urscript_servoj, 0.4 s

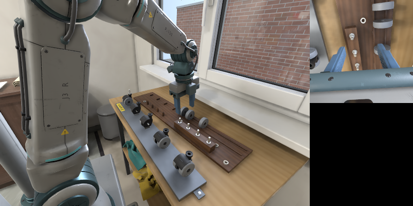R joints -9 8 11 110 -4 55 -74, 485 141 116, 13 1 -99, 98 12 13, 64. Torso joints 286. Camera 161 -264 407, 37 80 -47, 90 -43 -3
servoj([-0.1569, 0.1470, 0.1980, 1.9128, -0.0778, 0.9599, -1.2995])
rq_move(107)
set_torso([0.286])

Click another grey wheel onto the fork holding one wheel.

servoj([-0.0718, 0.2864, 0.1597, 1.7811, -0.0728, 0.9424, -1.4499])
